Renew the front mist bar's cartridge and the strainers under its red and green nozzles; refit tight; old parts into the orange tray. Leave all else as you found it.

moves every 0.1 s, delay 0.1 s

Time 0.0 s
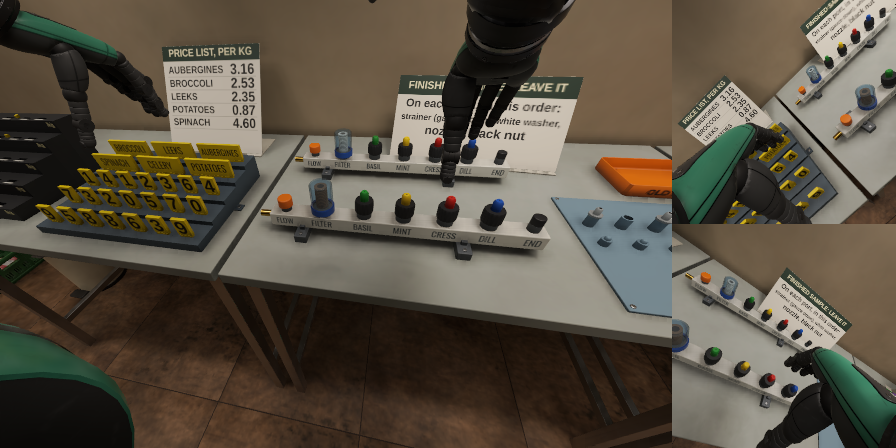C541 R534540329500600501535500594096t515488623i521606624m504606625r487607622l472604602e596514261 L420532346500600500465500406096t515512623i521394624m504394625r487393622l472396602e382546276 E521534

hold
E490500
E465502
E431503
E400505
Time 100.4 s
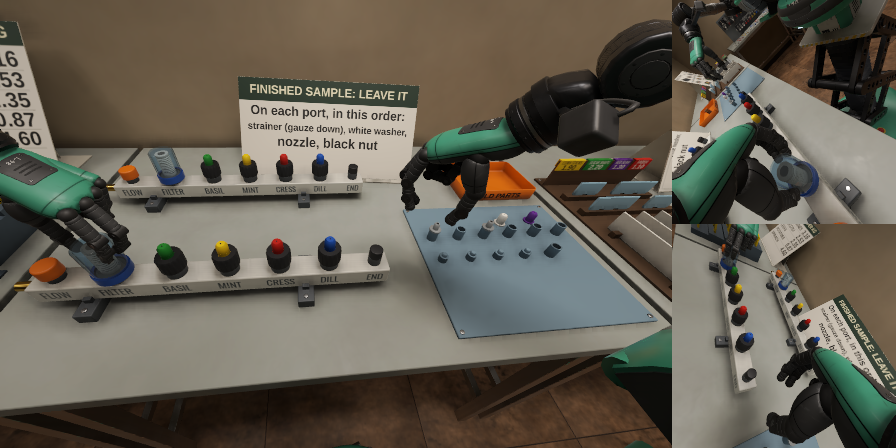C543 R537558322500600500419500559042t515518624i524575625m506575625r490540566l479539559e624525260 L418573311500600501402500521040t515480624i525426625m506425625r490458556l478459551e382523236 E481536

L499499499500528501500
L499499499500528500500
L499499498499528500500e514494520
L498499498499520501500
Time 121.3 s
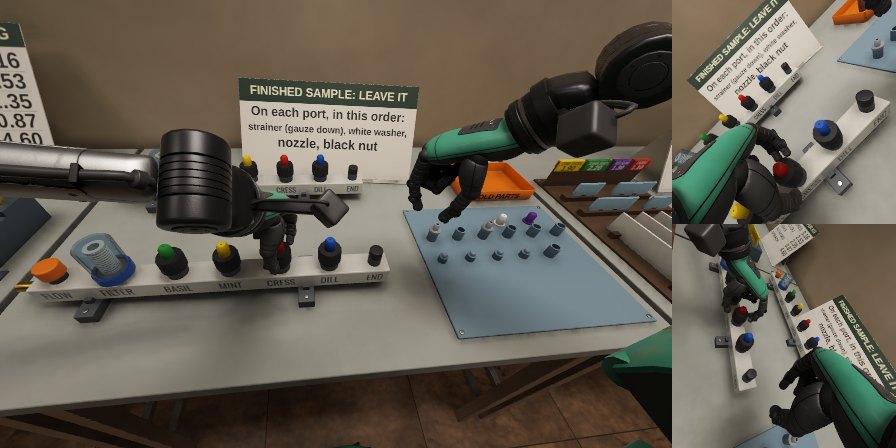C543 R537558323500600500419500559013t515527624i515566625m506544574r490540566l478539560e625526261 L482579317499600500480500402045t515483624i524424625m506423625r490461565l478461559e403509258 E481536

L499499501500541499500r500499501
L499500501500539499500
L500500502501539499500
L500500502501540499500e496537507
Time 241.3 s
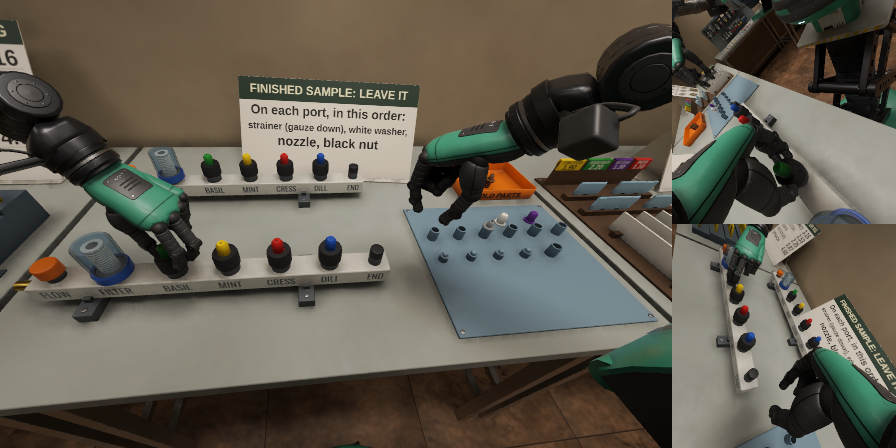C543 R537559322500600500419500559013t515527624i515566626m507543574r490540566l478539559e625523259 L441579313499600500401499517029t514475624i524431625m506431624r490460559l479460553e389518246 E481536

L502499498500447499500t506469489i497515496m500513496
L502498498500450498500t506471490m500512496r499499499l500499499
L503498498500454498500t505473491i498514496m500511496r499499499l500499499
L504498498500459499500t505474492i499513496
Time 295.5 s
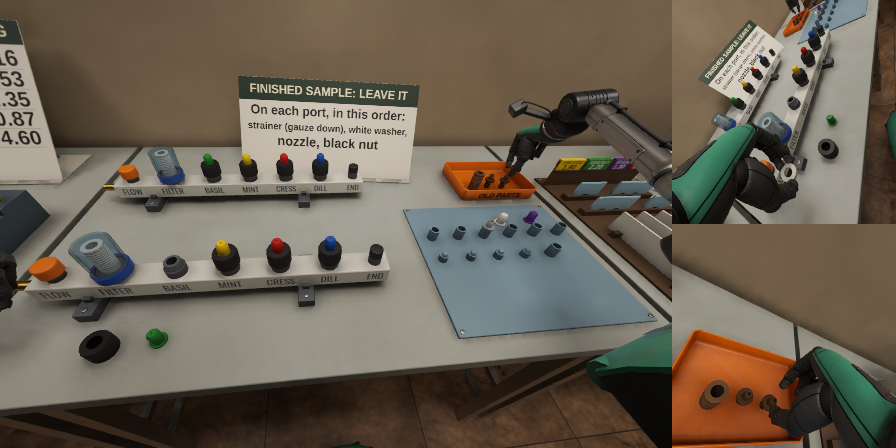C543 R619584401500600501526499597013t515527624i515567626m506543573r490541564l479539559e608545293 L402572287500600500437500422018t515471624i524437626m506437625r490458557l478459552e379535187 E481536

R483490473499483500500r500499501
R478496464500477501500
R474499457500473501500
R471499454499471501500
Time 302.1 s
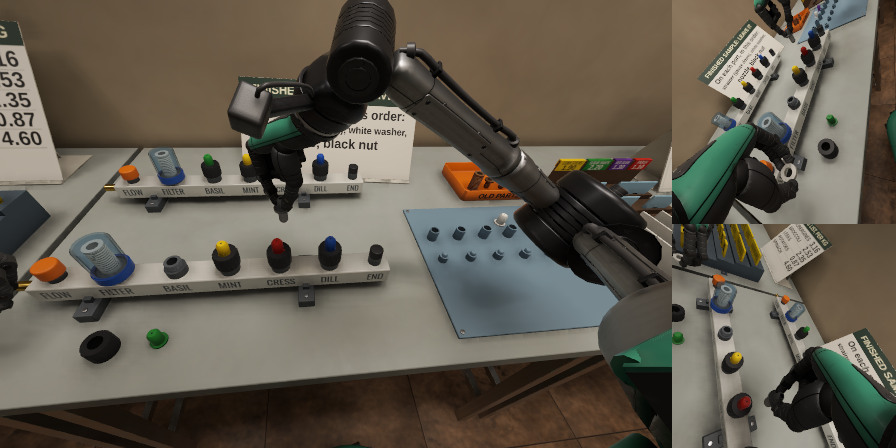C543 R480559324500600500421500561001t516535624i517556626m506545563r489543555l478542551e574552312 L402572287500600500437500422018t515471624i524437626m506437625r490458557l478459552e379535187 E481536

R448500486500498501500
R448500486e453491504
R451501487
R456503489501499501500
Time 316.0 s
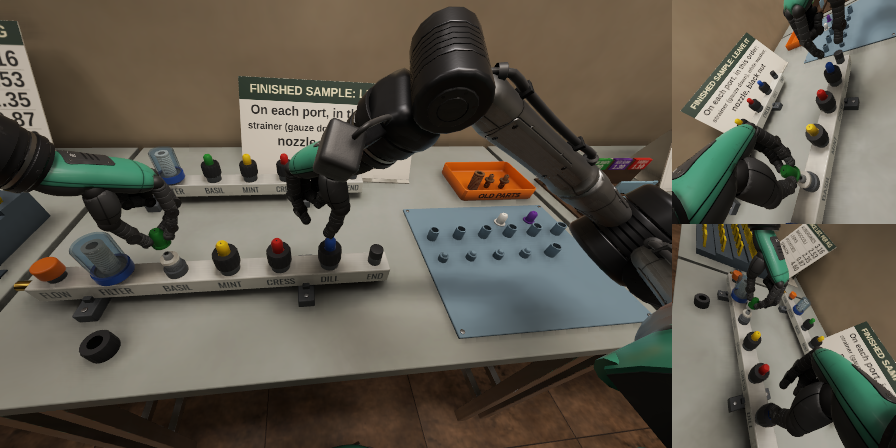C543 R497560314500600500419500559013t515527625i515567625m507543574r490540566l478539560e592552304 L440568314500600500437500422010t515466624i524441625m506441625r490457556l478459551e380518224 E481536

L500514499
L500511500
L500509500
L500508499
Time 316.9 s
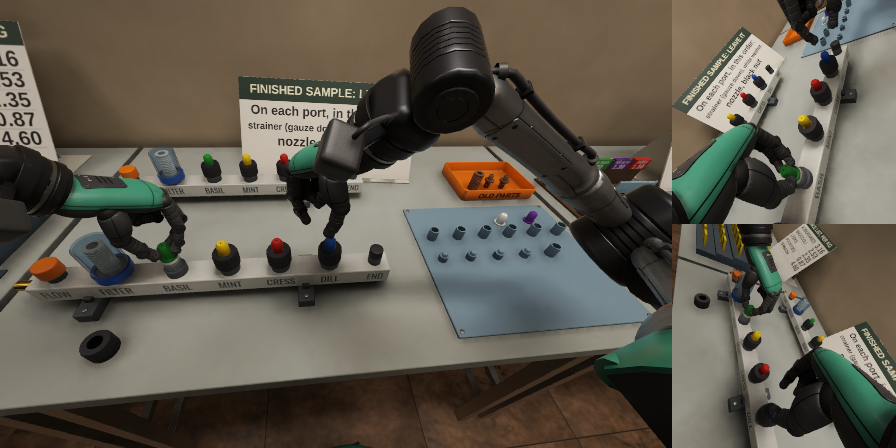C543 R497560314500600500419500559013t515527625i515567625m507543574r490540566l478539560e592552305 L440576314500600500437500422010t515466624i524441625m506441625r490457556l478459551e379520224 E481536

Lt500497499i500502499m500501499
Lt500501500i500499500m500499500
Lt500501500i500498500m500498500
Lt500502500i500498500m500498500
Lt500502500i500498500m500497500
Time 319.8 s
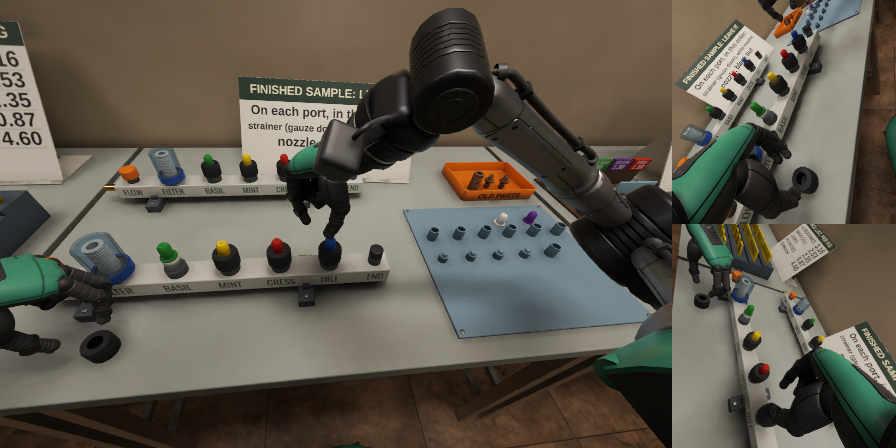C543 R497560314500600500419500559013t515527625i515567625m507543574r490540566l478539560e592552305 L420587288500600501437500422038t515480624i523427625m506427625r490460566l479461559e378535190 E481536

hold
hold
hold
L500505500t500503500i500496500m500497500
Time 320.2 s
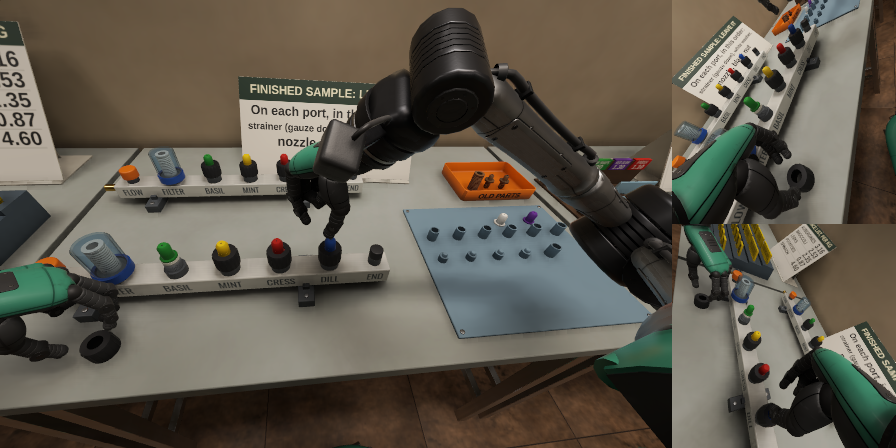C543 R497560314500600500419500559013t515527625i515567625m507543574r490540566l478539560e592552305 L420590288500600501437500422038t515480624i523427625m506427625r490460566l479461559e378536190 E481536

L500511499499500500500
L500513499
L500512500
L500511500
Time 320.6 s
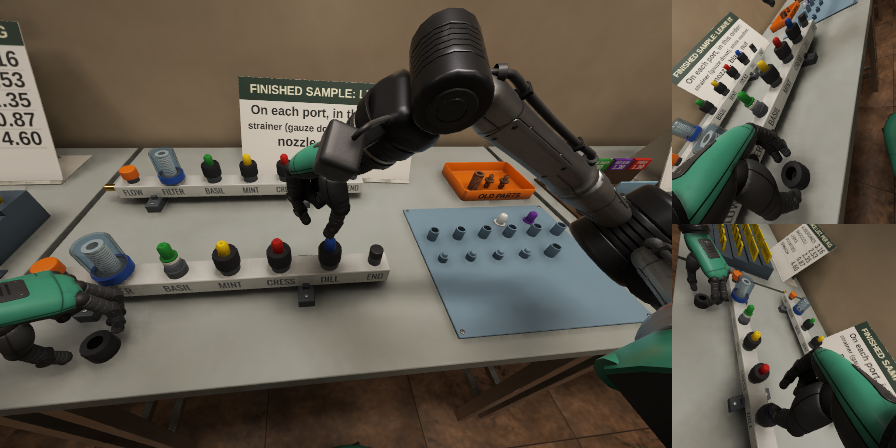C543 R497560314500600500419500559013t515527625i515567625m507543574r490540566l478539560e592552304 L420594287500600500437500422044t515482624i524424625m506424625r490460566l479461559e378536190 E481536

L500508500
L501504500
hold
L500500499
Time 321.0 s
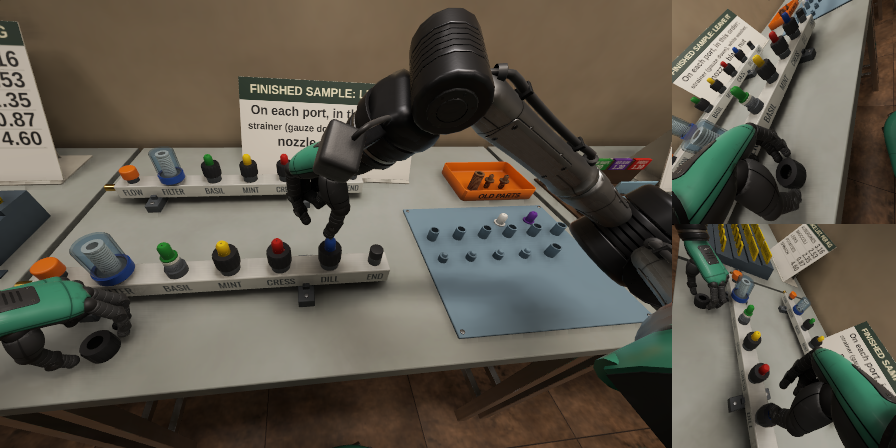C543 R497560314500600500419500559013t515527625i515567625m507543574r490540566l478539560e592552304 L420597288500600500437500422044t515483624i524423625m506424625r490460566l479461559e378536191 E481536

hold
Lt500497500i500503500m500503500
Lt500492500i500508500m500508500
Lt500499500i500502500m500502500
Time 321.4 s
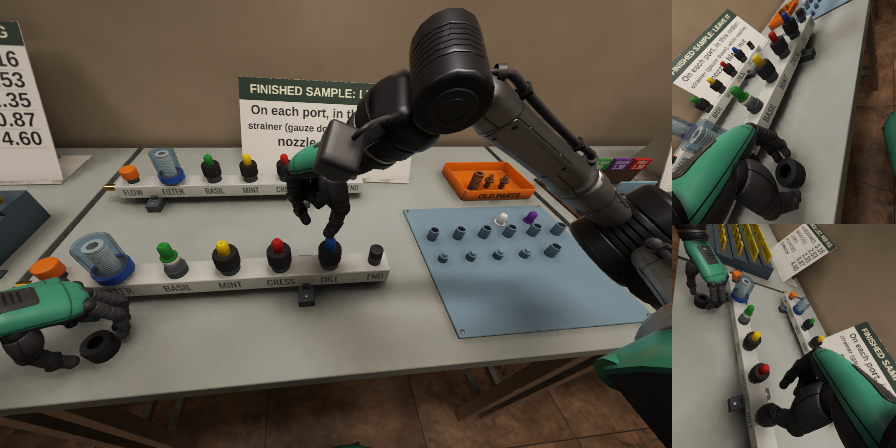C543 R497560314500600500419500559013t515527625i515567625m507543574r490540566l478539560e592552305 L420597287500600500437500422041t515481624i523425625m506425625r490460566l479461559e378536191 E481536

Lt501493499i500503499m500503499r500500499
Lt501484497i499506499m500506498r500500497l500500497
Lt502475493i499512497m500511496
L500499500m500511496r500500497
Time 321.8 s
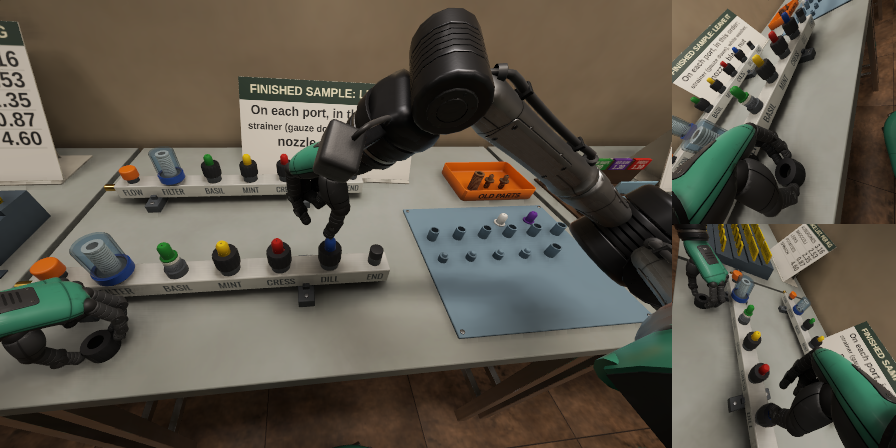C543 R497560314500600500419500559013t515527625i515567625m507543574r490540566l478539560e592552304 L420597287500600500437500422031t515475624i523429625m506429625r490460564l479461558e378536191 E481536

L500494500t502478493i499513497m500512496r500500497l501499498
L500489500l501499498
L501487501500498500500r500500497l501499498
L502484503500496500500t502478493r500500497l500500498
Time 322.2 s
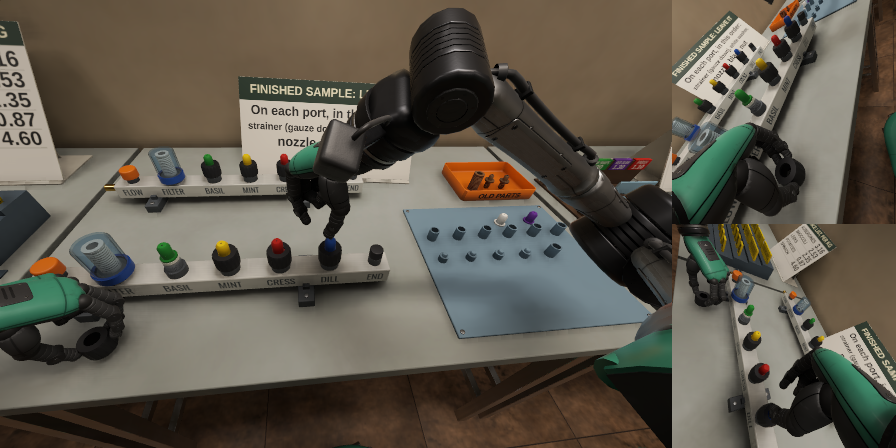C543 R497560314500600500419500559013t515527625i515567625m507543574r490540566l478539560e592552304 L420594287500600500437500422030t515474624i524429625m506430624r490460561l479460555e378536190 E481536

L504475505500492500500
L505465507500487500500r500499497l500500498
L507459508500484500500
L508458509499481500500
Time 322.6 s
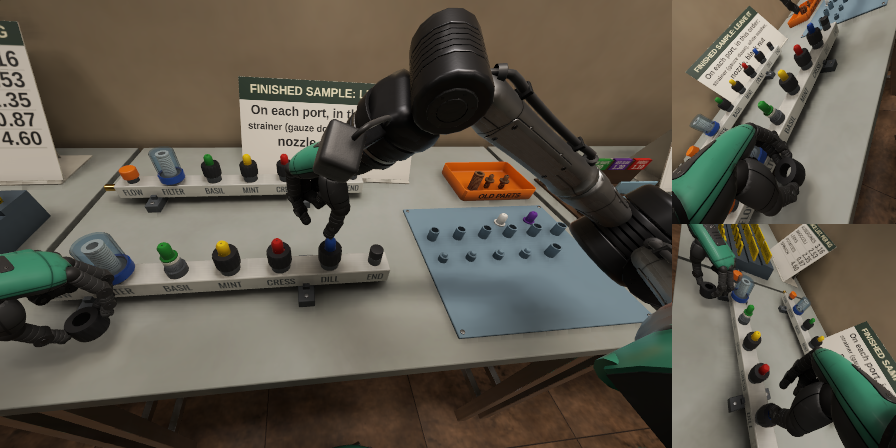C543 R497560314500600500419500559013t515527625i515567625m507543574r490540566l478539560e592552304 L422582290500600500450500414030t515474624i524429625m506430624r490459558l479460553e378535191 E481536

L509462510499476499500r500499499l500499499
L509469512499471500500e498483519
L510477513499465500500e499477526
L511483514499460500500r499499499e500471536
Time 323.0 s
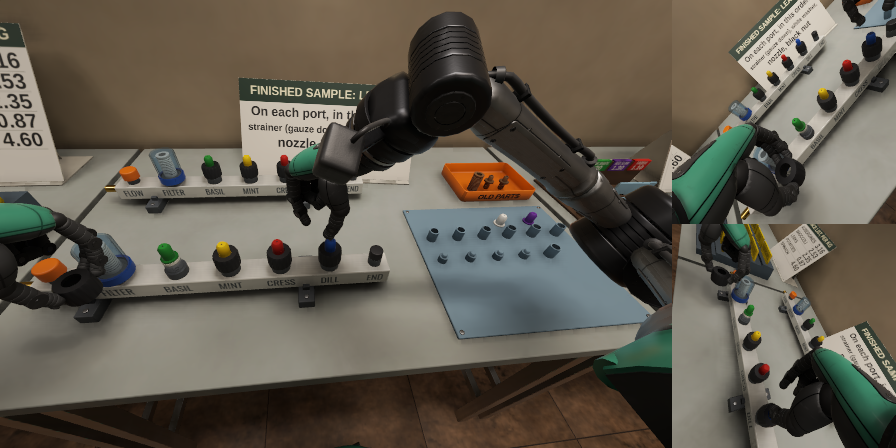C543 R496561315500600500419500559013t515527625i515567625m507543574r490540566l478539560e592552305 L425568295500600500486500401029t515474624i524429625m506430624r490458557l478459551e377531197 E481536

L511492514499455500500e505468548
L511496516499451500500e513462559
L511498517499449501500e521462567
L512500516499448501500e530466569
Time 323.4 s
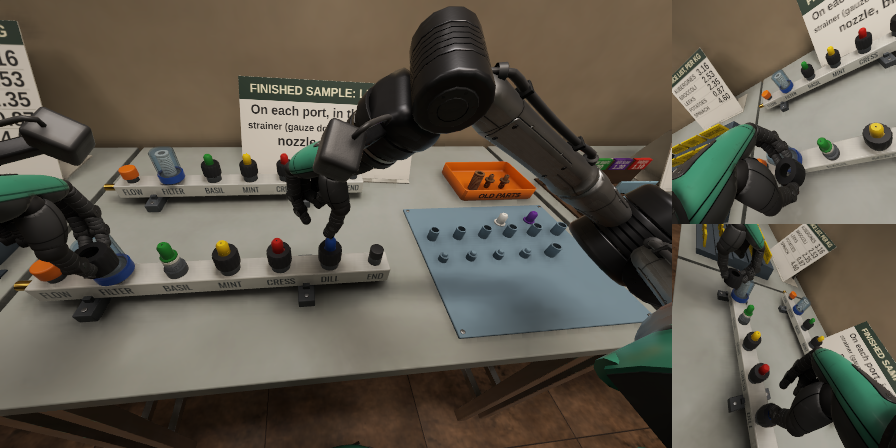C543 R497560314500600500419500559013t515527625i515567625m507543574r490540566l478539560e592552304 L430563301500600500552500414029t515474624i524430625m506430624r490458556l478458551e379516216 E481536

L513501515499447500500e536473565
L512501516499447500500e543475558
L512500516499448501500e550469547
L511500516500449501500e553469537
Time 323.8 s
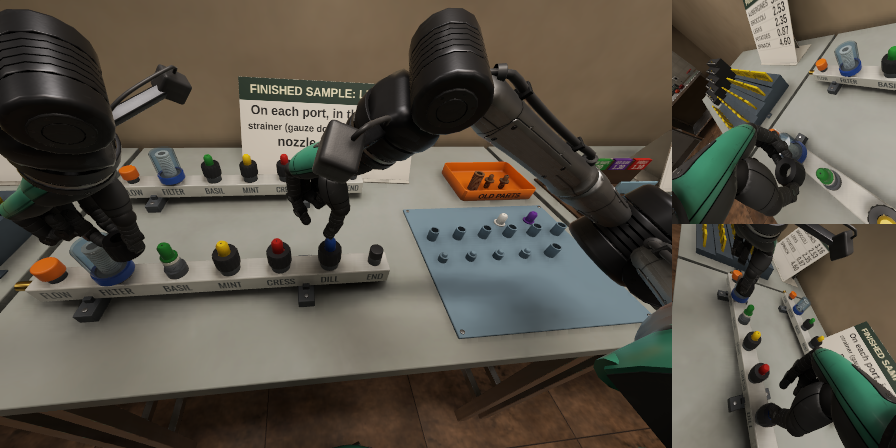C543 R497560314500600500419500559013t515527625i515567625m507543574r490540566l478539560e592552304 L435563308501600499597499475029t515474624i524430625m506430624r490458556l478458551e393503243 E481536

L510499514500455501500e548477528
L509500511500464500500e536489521
L505504507501477500500e520499514
L502508503500489500500e507504508
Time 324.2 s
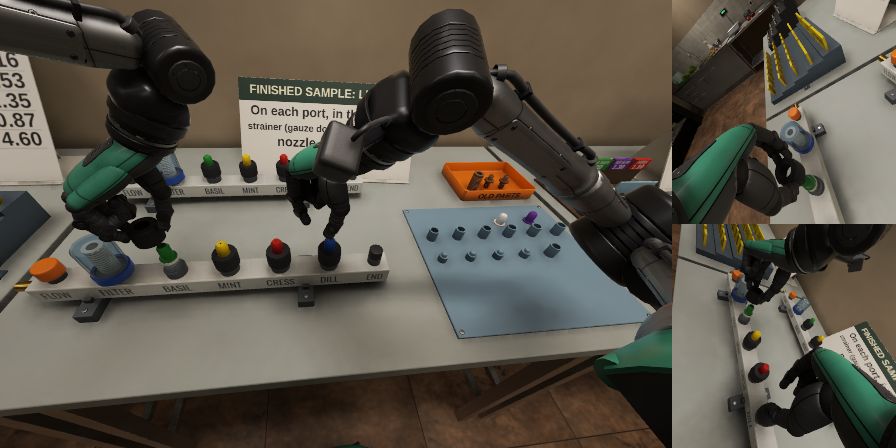C543 R497560314500600500419500559013t515527625i515567625m507543574r490540566l478539560e591552304 L440564313500600500594500535029t515474624i524430625m506430624r490458556l478458551e413494257 E481536

L500506501500496500500e503503504
L500502500
hold
hold
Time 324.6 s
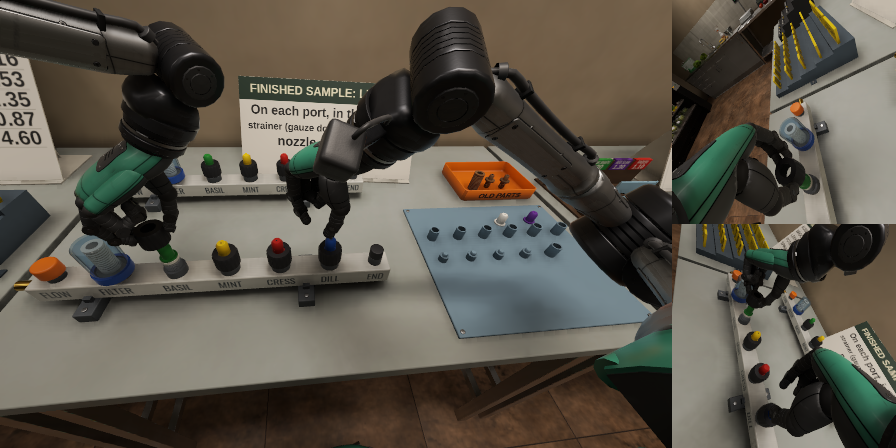C543 R497560314500600500419500559013t515527625i515567625m507543574r490540566l478539560e592552304 L440566314500600500591500541029t515474624i524430625m506430624r490458556l478458551e416494259 E481536

L502506499
L504513498
L503517498
L501518499
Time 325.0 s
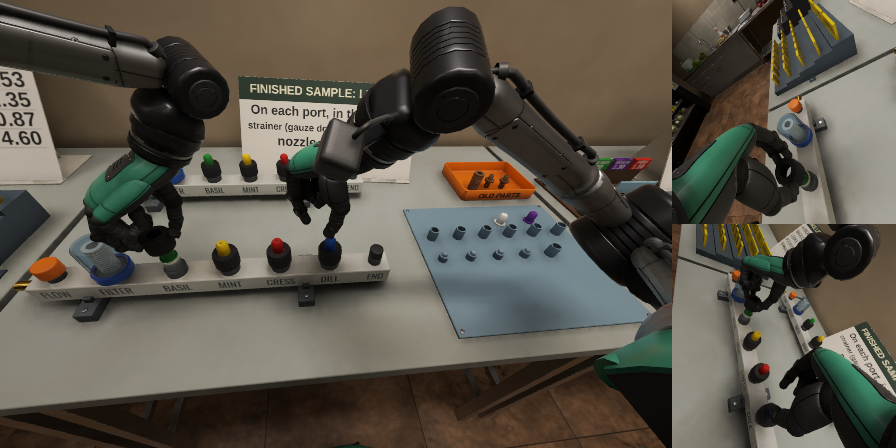C543 R497560314500600500419500559013t515527625i515567625m507543574r490540566l478539560e592552305 L441569313500600500591500541029t515474624i524430625m506430624r490458556l478458551e416495260 E481536

L500516499
L500514499
L500512500
L501510500
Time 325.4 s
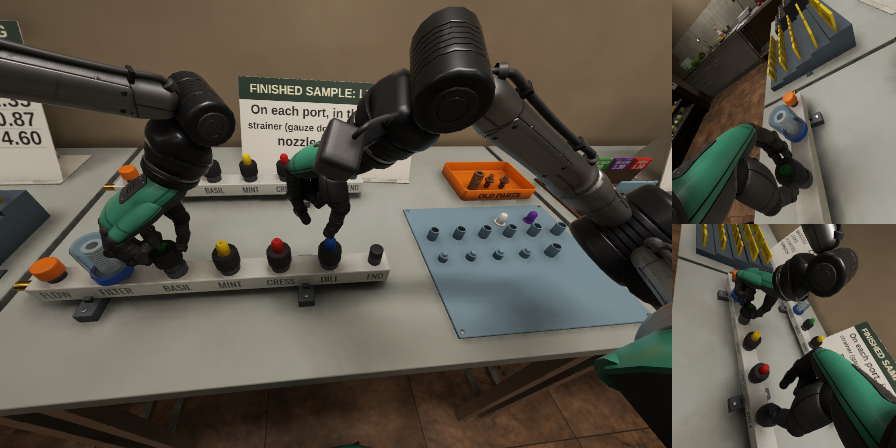C543 R497560314500600500419500559013t515527625i515567625m507543574r490540566l478539560e592552304 L441576313500600500591500540029t515474624i524429625m506430624r490458556l478458551e415498262 E481536

L500506500
Lt503477493m500510498r500499500
hold
hold
L500503499500501499500t504465486i497518495m500515495
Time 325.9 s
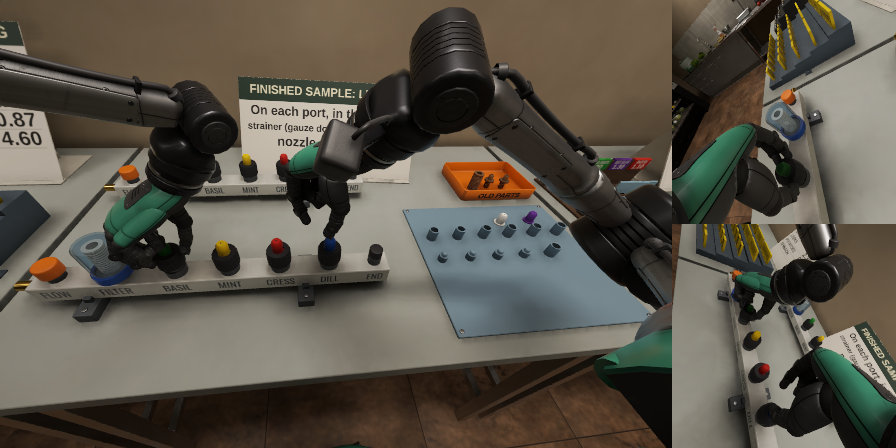C543 R497560314500600500419500559013t515527625i515567625m507543574r490540566l478539560e592552305 L441578313499600500591500540029t516475624i524430625m506431624r490457556l478458551e415499263 E481536

L500503499500503499500t505459481i496522493m499519493
L499503500500508499500t505457480i496524492m499520492
L500503499500513500500
L500503499500522500500e495493492
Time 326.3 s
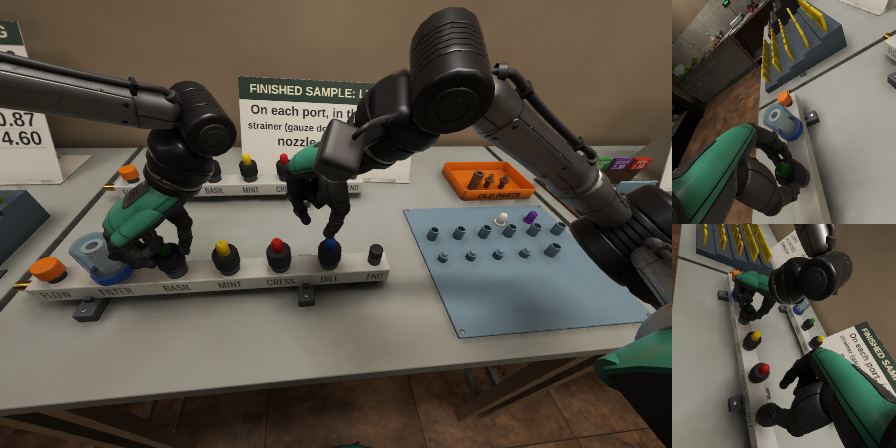C543 R497560314500600500419500559013t515527625i515567625m507543574r490540566l478539560e592552305 L441577313500600500594500533028t516474624i523431625m505431624r490457556l478458551e415499262 E481536

L500503499500531499500
L500503499500541499500t503459481i498522493m501518493
L500503499500549499500t502461482e477494476
L501504499500553499500t502462483i498521493m501517494
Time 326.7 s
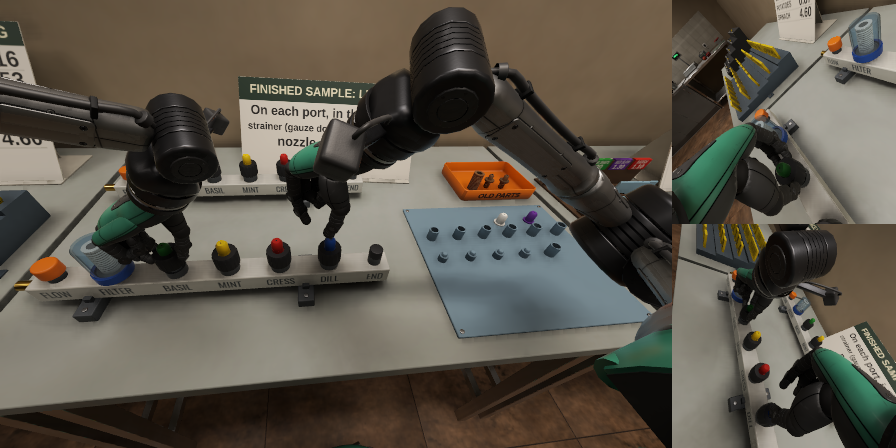C543 R497560314500600500419500559013t515527625i515567625m507543574r490540566l478539560e592552305 L441578313500600501599500483028t517474624i524430625m505431624r490457556l478458551e410496257 E481536

L501504499500554499500t502463484i497520494
L502504499500554499500t502464485m501517494
L503504499500554499500i497519494e459525462
L503504499500554499500t503465486m501517495e459538462
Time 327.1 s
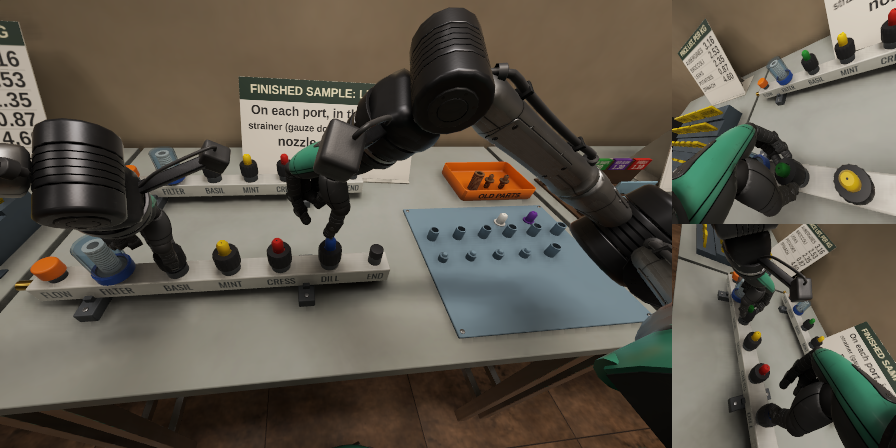C543 R497560314500600500419500559013t515527625i515567625m507543574r490540566l478539560e592552305 L441578314500600500558500419028t514474624i524430625m505430624r490457556l478458551e397497243 E481536

L503503499500553499500
L503503499501549499500t507466486
L503503499501545499500
L503503500500543499500t509466487i498517495m499517494
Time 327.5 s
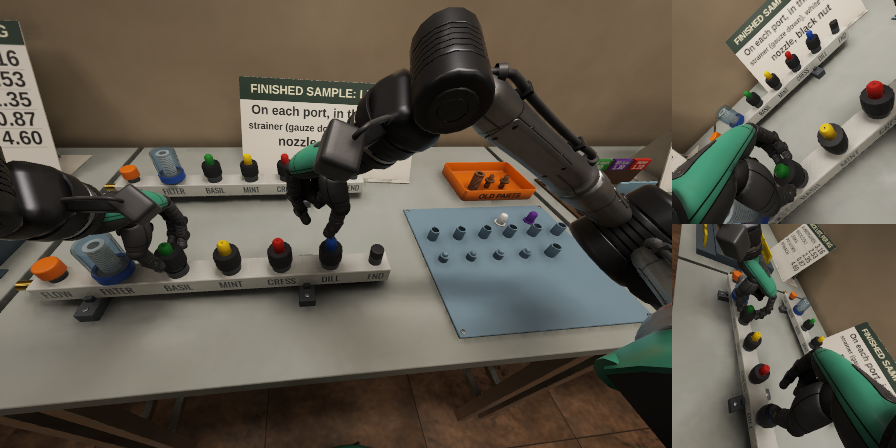C543 R497560314500600500419500559013t515527625i515567625m507543574r490540566l478539560e592552305 L441578313499600500488500401028t511474624i524431625m506430625r490457556l478458551e383510228 E481536

L503502500500542499500e492523496
L502502500501542499500t509466488i498516496m500516495e492533503
L502503500500544499500t508466487m501514495e496536511
L502503500500546500500t507467488i497514496m501513496
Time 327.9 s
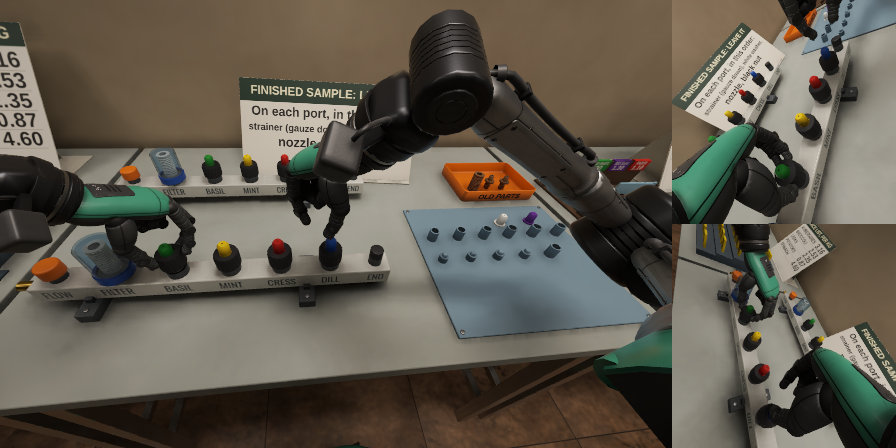C543 R497560314500600500419500559013t515527625i515567625m507543574r490540566l478539560e592552305 L441578314499600500433500426029t514475624i524432625m506432625r490457556l478458551e380520225 E481536

L503503500500549500500t506468489m500512496
L503504499500552500500t505469489i497514496
L502504499500554499500m500511497
L502504499499554499500t503469489m500510497e522506543
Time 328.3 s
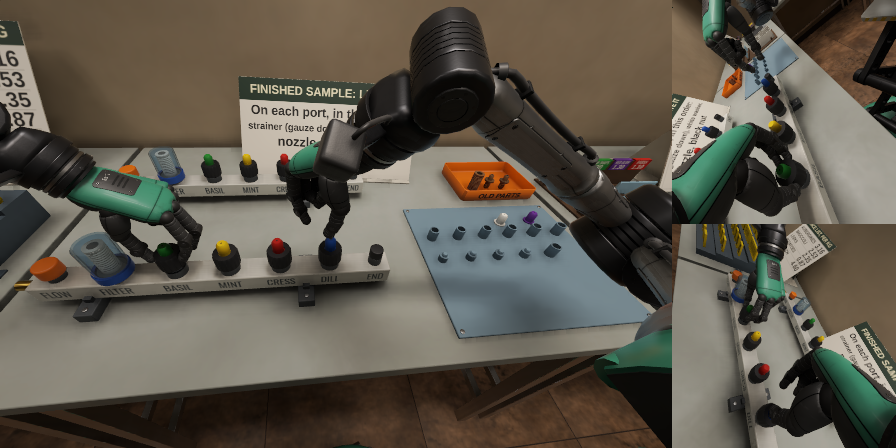C543 R497560314500600500419500559013t515527625i515567625m507543574r490540566l478539560e592552305 L441578314499600501401499490029t517476624i523432625m506432624r490457556l478458551e382528236 E481536

L502504499499554500500t503465487i498516495m500512496e526502542
L502504499500554501500t503463486i498517495m500513496e530498542
L502504499500554500500t502463485e531497537
L502504499500554500500t502464486e531497533
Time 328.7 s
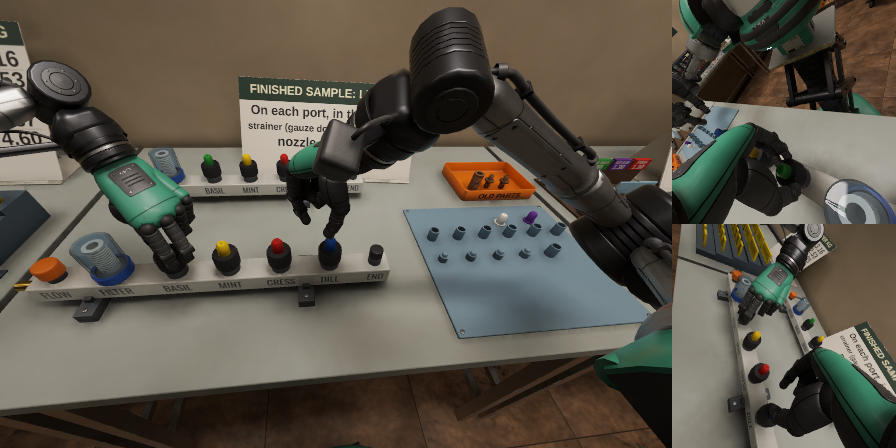C543 R497560314500600500419500559013t515527625i515567625m507543574r490540566l478539560e592552305 L441578314500600501423499564029t518476624i523431625m505433625r490457556l478458551e392529253 E481536

L501504499500554501500e530492528
L501504499500553501500m500512496e529480522
L501504499499539501500t501465487i498516495e521482513
L500504499499518501500
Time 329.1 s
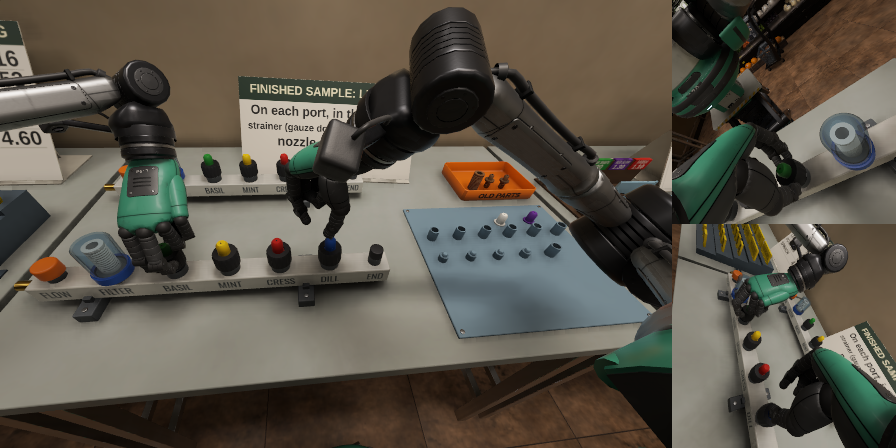C543 R497560314500600500419500559013t515527625i515567625m507543574r490540566l478539560e592552305 L441578313500600501488499599029t518476624i523431625m505433625r490457556l478458551e404524265 E481536

L500504499500505500500
Lt500466487m501511496
hold
hold
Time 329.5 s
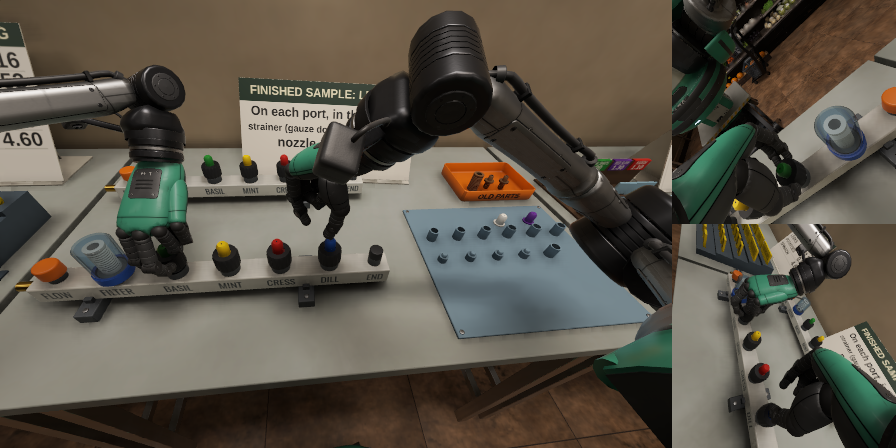C543 R497560315500600500419500559013t515527625i515567625m507543574r490540566l478539560e592552305 L441578314500600501496499600029t517476624i524431625m506433625r490457556l478458551e406522266 E481536

L500504500499499500500t499477493i498511497m500508498
L500504499499497500500t500494499i499503500m500502500
L501504499500493500500t501501500i500499500m499500500
L501504500500487500500t501501500i500498500m500499500
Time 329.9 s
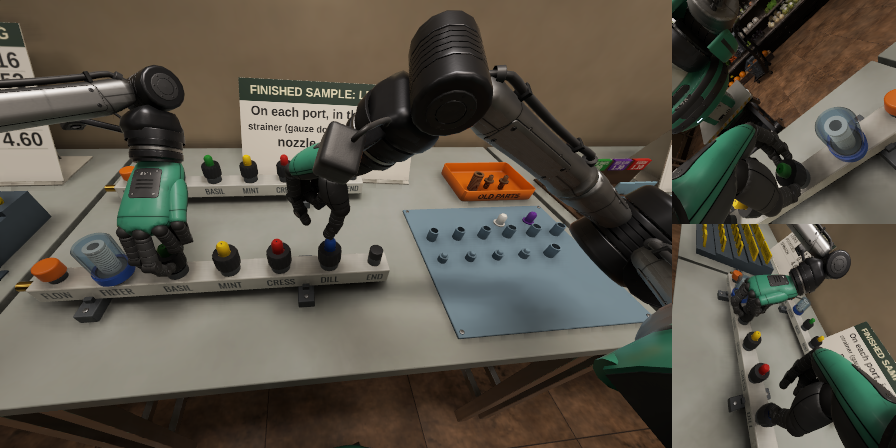C543 R497560315500600500419500559013t515527625i515567625m507543574r490540566l478539560e592552305 L441578313500600500493500600031t516477624i524431625m506432625r490457556l478458551e406522266 E481536

L500503500500478500500t501501500i500498500m500498500
L500500500500469500500t500501500i500498500m500497500e486501489
L500499499500460499500t500506500i500494500m500493500r500501502l500501501
L499499499500452499500t499506500i500495500r500502504l500501504e474499476
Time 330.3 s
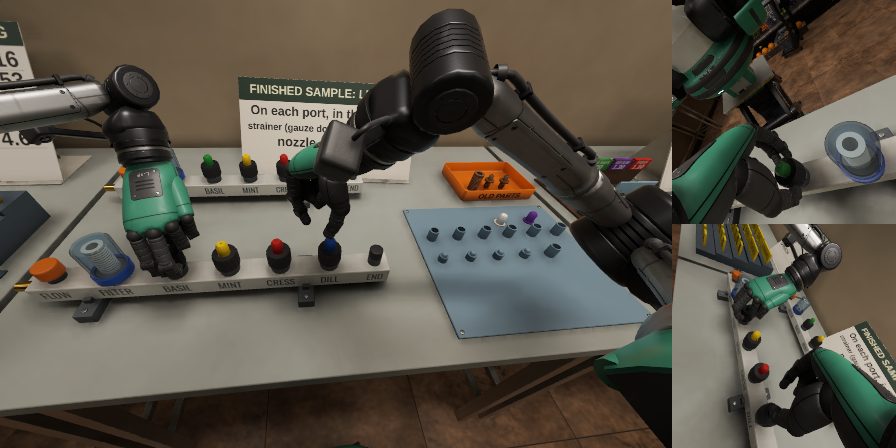C543 R497560314500600500419500559013t515527625i515567625m507543574r490540566l478539560e592552304 L441579313500600500457500590036t517480625i524428625m505429625r490457556l478458551e403523263 E481536

L499499499500448500500t499504500i500497500m501496500r500501503l500501503
L500499499500447500500t499500500r500501507l501501505e470498464
L500499500500447499500r500501505l501501504
L500498500501447499500r500501505l501501504e474494457
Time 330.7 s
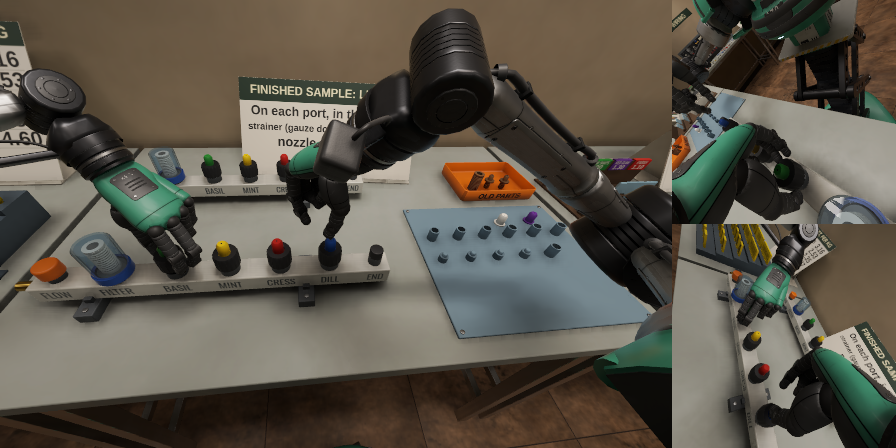C543 R497560314500600500419500559013t515527625i515567625m507543574r490540566l478539560e592552304 L441579313499600500407499535045t516484624i524424625m506424625r490459562l478460556e391523251 E481536

L500499499501447499500t499499500r500500502
L501498499500448499500m500499500e483490459
L501498499500451499500r500500501l500500501
L501498500501454499500e495484473
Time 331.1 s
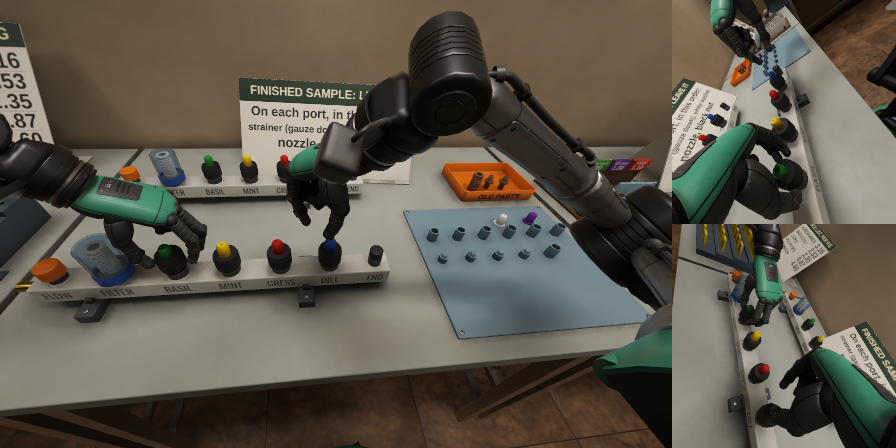C543 R496561315500600500419500559013t515527625i515567625m507543574r490540566l478539560e592552305 L441580314499600499409499460044t515483624i524424625m506424625r490460566l479461559e382521234 E481536

L501500499501458499500
L501499500500461499500
L502498500499462500500e503485495
L502500498499461500500e501499502
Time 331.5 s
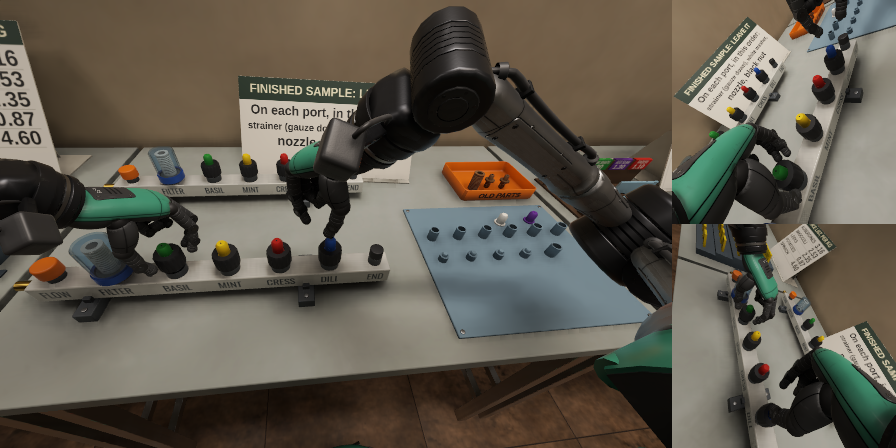C543 R497560314500600500419500559013t515527625i515567625m507543574r490540566l478539560e592552304 L441579313500600500449500414044t515483624i524424625m506423625r490460566l478461560e381513224 E481536

L501501499499459500500e500510510
L499501500499456500500e503508518
L499500501499452501500
L499500501499449501500
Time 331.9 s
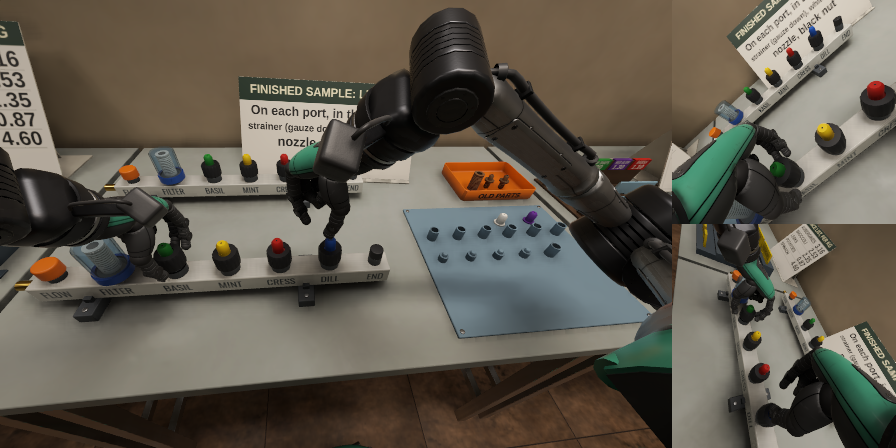C543 R497560314500600500419500559013t515527625i515567625m507543574r490540566l478539560e592552305 L441579313501600499509499400044t515483624i524424625m506423625r490460566l478461560e382514228 E481536

L500500501499447501500
L500500501499446501500e531487546
L499500501499446501500e536487544
L499500500499447501500e536491539
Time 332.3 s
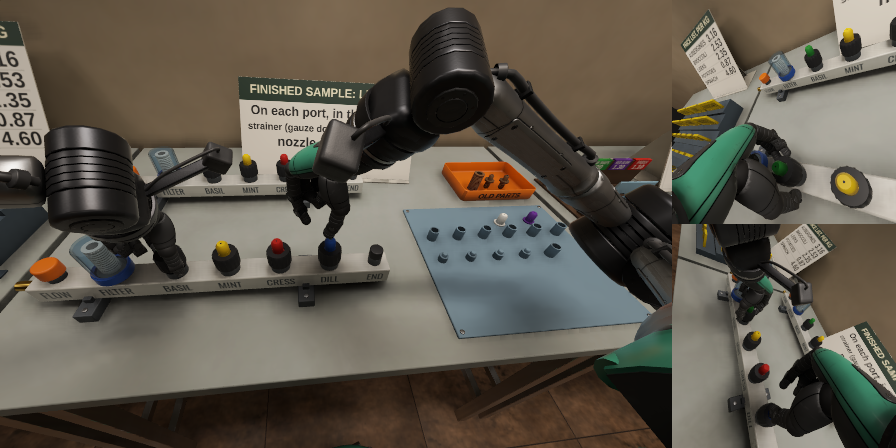C543 R497560314500600500419500559013t515527625i515567625m507543574r490540566l478539560e592552305 L441579313501600501577500436044t515483624i524424625m506423625r490460566l478461560e391510245 E481536

L500500500498447501500
L500499500498447501500e533494528
L500500500498446501500e536486522
L500499500499454501500e532484515
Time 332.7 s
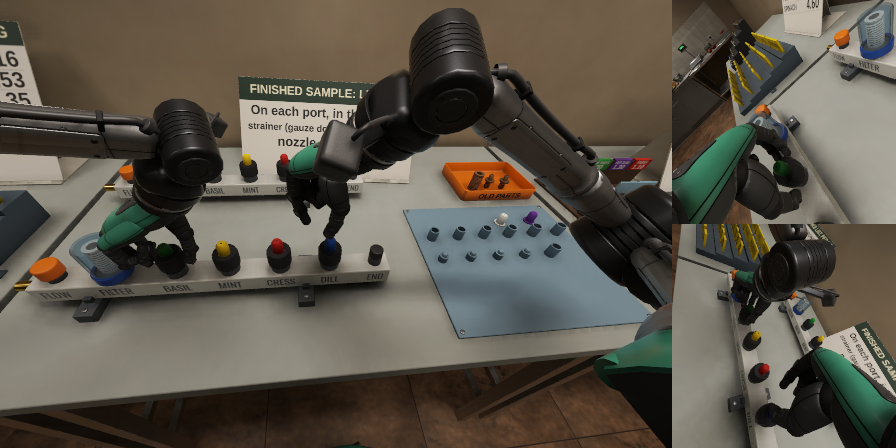C543 R497560314500600500419500559013t515527625i515567625m507543574r490540566l478539560e592552304 L441579313500600500600500509044t515483624i524424625m506423625r490460566l478461560e405507259 E481536

L500499500500474500500e518489506
hold
hold
hold
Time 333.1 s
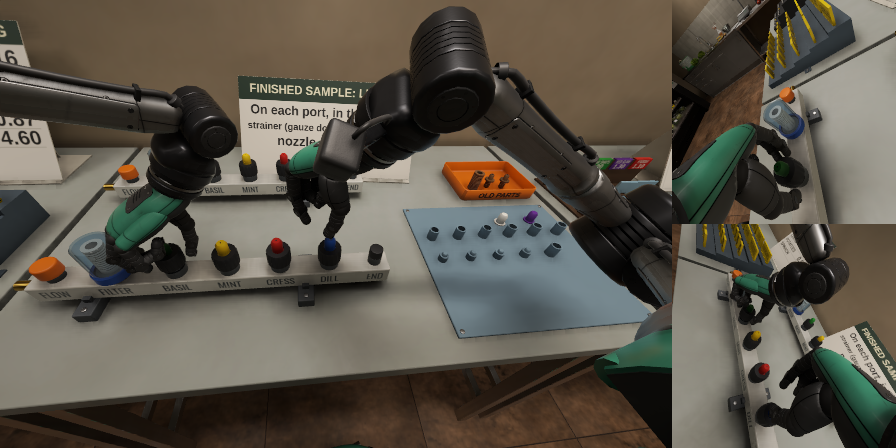C543 R497560314500600500419500559013t515527625i515567625m507543574r490540566l478539560e592552304 L441579313500600500591500541044t515483624i524424625m506423625r490460566l478461560e414502263 E481536

L500499500500500500500
hold
Lt500495500i500504500m500504500
L500500500500502500500t500490500i500510500m500510500
L500500500500505500500t500496500i500502500m500501500
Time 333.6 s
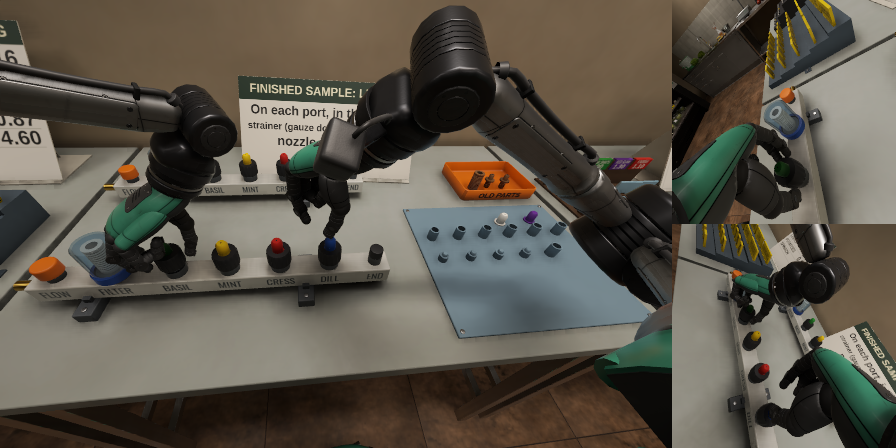C543 R497560314500600500419500559013t515527625i515567625m507543574r490540566l478539560e592552304 L441579313500600500591500541040t515480625i524426625m506425625r490460566l478461560e414502263 E481536

L501500500500510500500t501484496i499507498m500507498r500500498l501500498
L501500499500516500500t503468489i498514496m499513495r500500497e497493494
L500500499500524500500t505457481i497523493m499520492l501500497
L500499499500533500500t504460481r500500497l501500497
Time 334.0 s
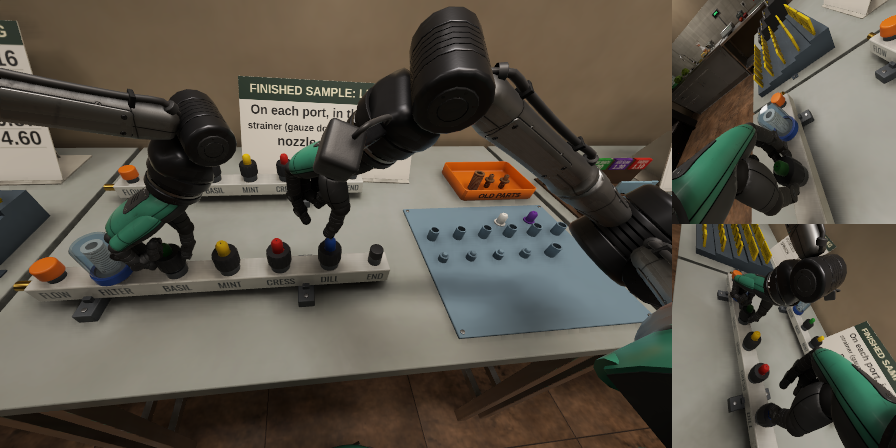C543 R497560314500600500419500559013t515527625i515567625m507543574r490540566l478539560e592552304 L441579313500600500597500523030t516474624i524429625m506430624r490460564l479461558e413501262 E481536

L500499499500543499500t503463484m500518493r500500497e481493480
L500500500501550499500t502469488i498519495m500515495r500500497l500500498
L500500499501552499500t503465486i498522494m500517494r500500497l500500498e471496468
L501500499500552500500t504461483i498523493m500519493l500500498
